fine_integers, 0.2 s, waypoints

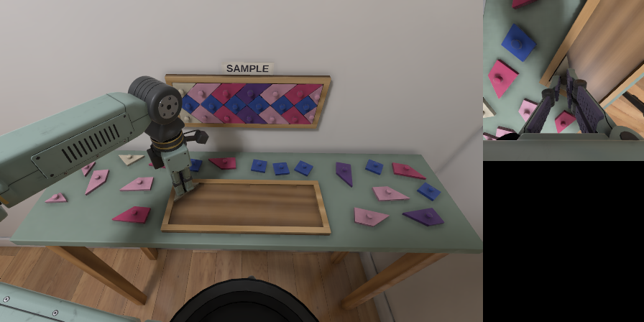R 583 163 37, 0 0 -100, -83 -55 0, 11. Base. Camera 235 2 510, 67 2 -74, 3 -100 0
58327,16308,3681,27668,-14833,-3,1057,0,0,0

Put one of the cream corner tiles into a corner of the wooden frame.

58413,16364,3458,27678,-14829,10,31,1,-2,1
